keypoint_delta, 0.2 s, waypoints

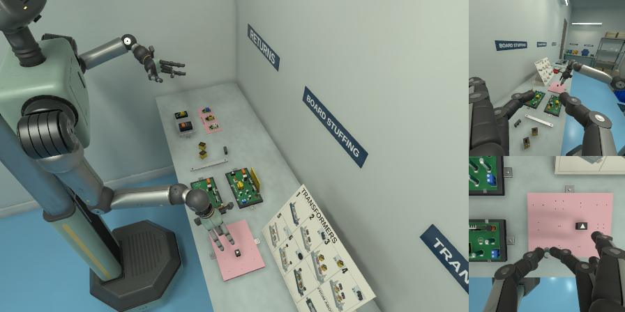R -64 1026 564, 25 96 9, 40 -2 -92, 7, tips 0 -13 145, 23 78 145, 0 11 147, -23 79 145. L -316 715 1155, 62 9 -78, -78 1 -62, 39, tips 0 29 145, 23 -99 132, 0 -28 146, -23 -99 132. Base. Camera 1125, 0 73 68, 100 0 0

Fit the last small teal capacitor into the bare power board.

R485500553512499482498499491t500508497i500500500m500487495r500500500 L500500500497500497504500503t500501500i500496496m500500500r500496496 B500500500
